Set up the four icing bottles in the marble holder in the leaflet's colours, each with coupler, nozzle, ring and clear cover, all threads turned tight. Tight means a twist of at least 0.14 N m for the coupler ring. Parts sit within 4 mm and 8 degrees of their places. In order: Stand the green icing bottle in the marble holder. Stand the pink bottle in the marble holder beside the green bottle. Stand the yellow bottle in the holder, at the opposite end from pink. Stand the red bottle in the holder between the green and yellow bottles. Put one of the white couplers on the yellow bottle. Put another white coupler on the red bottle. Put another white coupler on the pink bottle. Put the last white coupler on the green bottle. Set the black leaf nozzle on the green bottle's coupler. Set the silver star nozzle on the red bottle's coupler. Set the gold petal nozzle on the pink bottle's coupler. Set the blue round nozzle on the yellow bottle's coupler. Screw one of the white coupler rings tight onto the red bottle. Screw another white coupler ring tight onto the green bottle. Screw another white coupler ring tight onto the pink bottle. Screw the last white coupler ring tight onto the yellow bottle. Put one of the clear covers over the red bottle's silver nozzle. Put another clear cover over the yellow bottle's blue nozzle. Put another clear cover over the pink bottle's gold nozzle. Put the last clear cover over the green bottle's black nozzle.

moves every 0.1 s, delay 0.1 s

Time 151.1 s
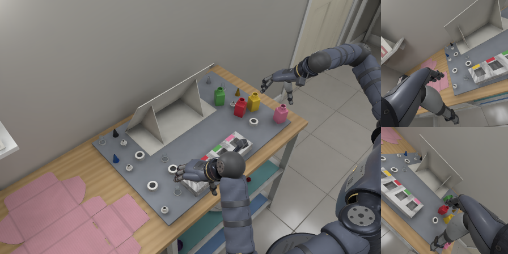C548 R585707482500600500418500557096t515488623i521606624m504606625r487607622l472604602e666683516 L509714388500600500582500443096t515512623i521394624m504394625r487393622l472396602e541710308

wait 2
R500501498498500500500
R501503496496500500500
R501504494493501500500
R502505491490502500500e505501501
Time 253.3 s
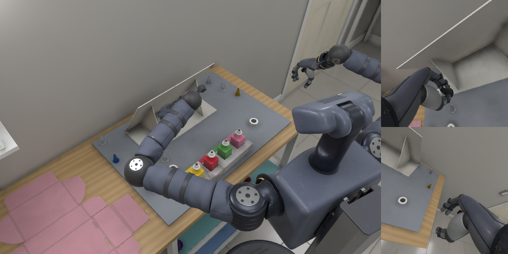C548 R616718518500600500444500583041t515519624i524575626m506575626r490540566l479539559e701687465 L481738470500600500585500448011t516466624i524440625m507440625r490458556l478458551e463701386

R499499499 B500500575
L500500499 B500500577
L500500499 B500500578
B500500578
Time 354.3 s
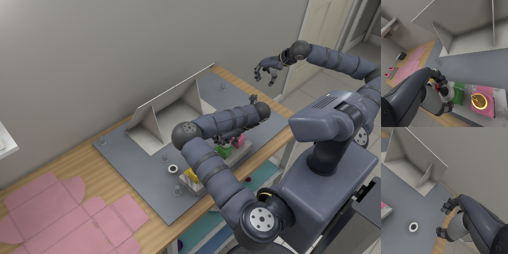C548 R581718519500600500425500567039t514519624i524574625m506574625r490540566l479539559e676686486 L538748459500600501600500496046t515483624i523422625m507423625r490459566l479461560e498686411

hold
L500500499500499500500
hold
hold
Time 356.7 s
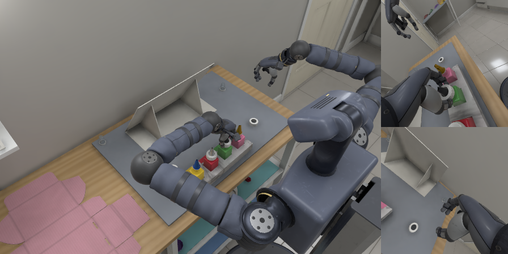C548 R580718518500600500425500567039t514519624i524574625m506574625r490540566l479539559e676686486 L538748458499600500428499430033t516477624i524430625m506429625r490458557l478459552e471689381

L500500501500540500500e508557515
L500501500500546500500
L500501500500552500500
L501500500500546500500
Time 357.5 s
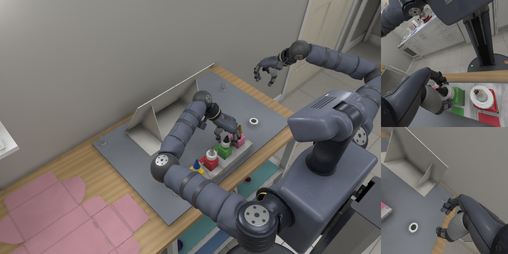C548 R580718519500600500425500567039t514519624i524574625m506574625r490540566l479539559e676686486 L538748459501600500403501523033t516477624i524430625m506429625r490458557l478459552e482707397

hold
Lt501476493i498512497m500513496r500499499l500499499
L500499500500498500500t500490498i499505499m500505499l500500499
L500499500500489500500t500501500i500499500m500499500r500501500l500501500
L500500499500478500500t500502500i500498500m500498500r500501501l500501501
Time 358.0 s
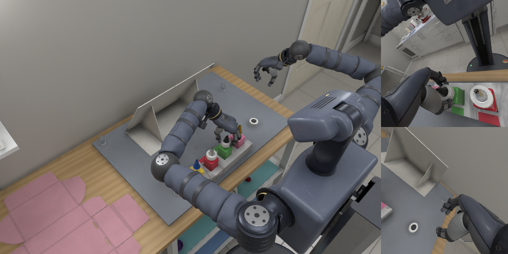C548 R580718519500600500425500567039t514519624i524574625m506574625r490540566l479539559e676686486 L538748459500600500403500522034t515478624i524429625m507428626r490457556l478458551e482707397

L499500499500463500500t501502500i500497500m500497500e480497474
L499499499500451500500t501503500i500496500m500497500
L500499499500451499500t500505500i500495500m500496500r500500502l501501502e479481470
L501500499500456499500t500503500i500497500m500498500r500501506l501502503
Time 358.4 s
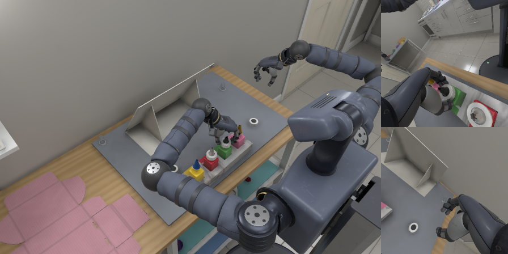C548 R580718518500600500425500567039t514519624i524574625m506574625r490540566l479539559e676686486 L538748459499600500408499462042t516482624i524425625m507424626r490458557l478459552e473703384

L500499500500459499500l501501505
Re500499500 L501500500500461499500r500500503e495488491
Re500500500 L501500499500462500500r500500502l500500503e499509497
L500500499500461500500r500500502e503518504
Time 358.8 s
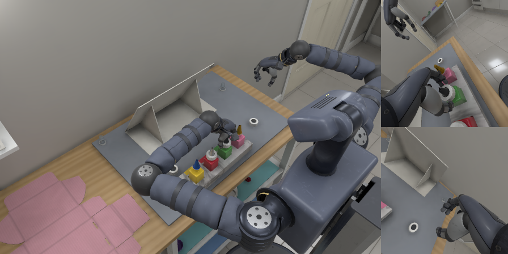C548 R580718518500600500425500567039t514519624i524574625m506574625r490540566l479539559e676686486 L538748459500600499441500419046t515484624i524423625m507423626r490459563l479461557e470697380

L500501500500456500500r500500502l500500502
L500500500499453500500r500500502
L501500500499449500500l501500501
L501501501499445501500
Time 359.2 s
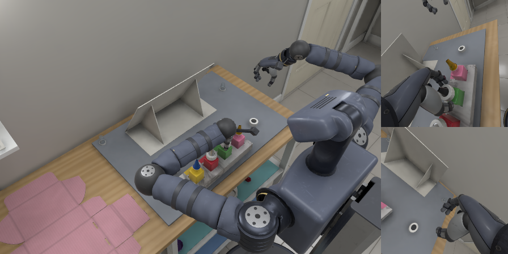C548 R580718518500600500425500567039t514519624i524574625m506574625r490540566l479539559e676686486 L538748458501600500502500400046t515484624i524423625m507423626r490459565l478461559e473702384

L501501501499442501500e534493545
L501501500498442501500e538472545
L500500499498442501500e541453539
L499499499499443501500e540465532
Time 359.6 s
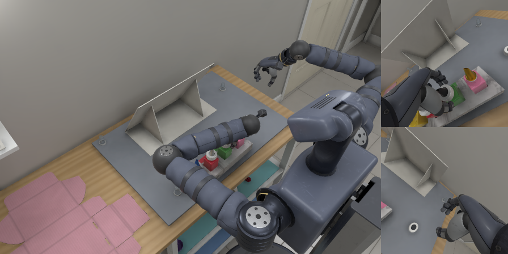C548 R580718518500600500425500567039t514519624i524574625m506574625r490540566l479539559e676686486 L538749459501600500576499435046t515484624i524423625m507423626r490459566l479461560e486698402

L499499499499453501500
L500500499498467501500e520501514
L499500499498482500500
L499499500499493500500
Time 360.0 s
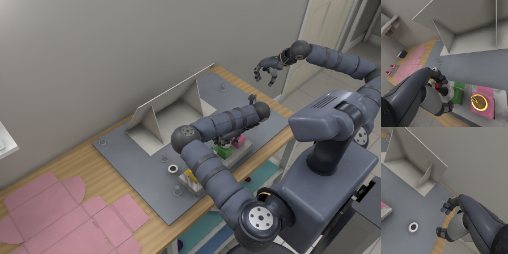C548 R580718519500600500425500567039t514519624i524574625m506574625r490540566l479539559e676686486 L538748459500600501600500499046t515484624i524423625m507423626r490459566l479461560e499690412

hold
L501500499
Lt500498500i499503500m500503499
L500500500500501500500t500495500i499505500m500506499
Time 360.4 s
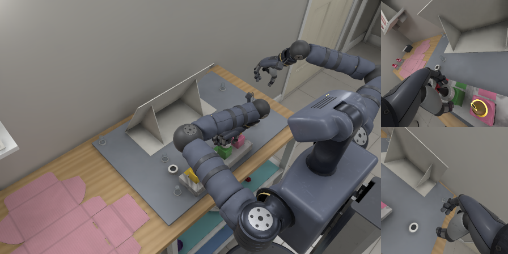C548 R580718518500600500425500567039t514519624i524574625m506574625r490540566l479539559e676686486 L538748459500600500600500505046t515484624i524423625m507423626r490459566l479461560e500690413

Li500505500m500505500
L500500499500501500500t499496500i500505500m500499500
L500500499500502500500t499500500i500505500
L500500500500509500500t500494499i499504499m500505499
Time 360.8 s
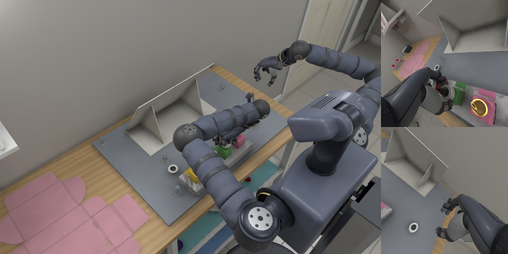C548 R580718518500600500425500567039t514519624i524574625m506574625r490540566l479539559e676686486 L538748459500600500600500504038t515480624i524428626m507427625r490459566l479461560e500690413

L500500500500518500500t501485497i499507498m499509498r500500497l500500497
L500500500500533500500t502484497m499509498e487479488
L500500499500548500500t501482496i499508498m500508498r500500497l501500497e478468478
L500499498501555500500t501482496i499509498r500500497l501499498e466484469
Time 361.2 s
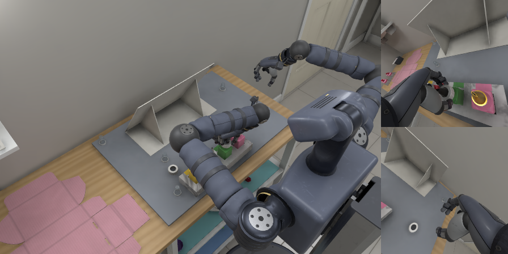C548 R580718519500600500425500567039t514519624i524574625m506574625r490540566l479539559e676686486 L538748459500600500597500475034t516478624i523429625m506428625r490459563l479461557e496686410

L500499499501557499500t501480495i499510498m500510497l501499498
L500500500500558499500t501477493i499512497m500512496r500500497l500500498
L500500500501557500500t501474492i499513497m499513496l500500498e465502458
L500499499501552499500r500499497l500500498
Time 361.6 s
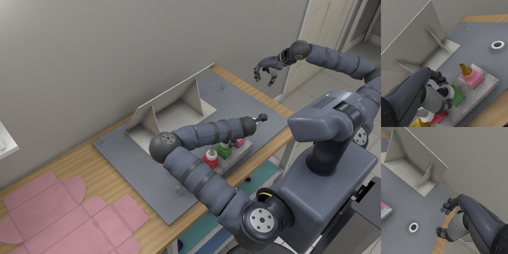C548 R580718518500600500425500567039t514519624i524574625m506574625r490540566l479539559e676686486 L538749459500600499544499410033t516477624i523429625m506429625r490459560l479460555e481682395

L500498500501547499500t501475493l500499498e481500470
L500499501501542499500r500499498
L499499501501538499500
L499499501501535499500t500475492r499499499l500499499
